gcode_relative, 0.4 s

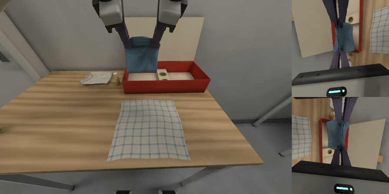R 585 -36 1062, 57 16 -81, 82 -8 56, 7. L 583 71 1061, 58 -11 -81, -82 -12 -57, 6. Base. Head 0 43. Camera 153 0 1170, 73 0 -68, 0 -100 0

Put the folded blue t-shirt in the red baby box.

T1 G91 G1 X43.5 Y2.8 Z-8.5 A0.3 B-2.1 C-0.3 S4.8
T2 G91 G1 X42.9 Y3.2 Z-8.1 A0.0 B-2.0 C0.0 S4.7
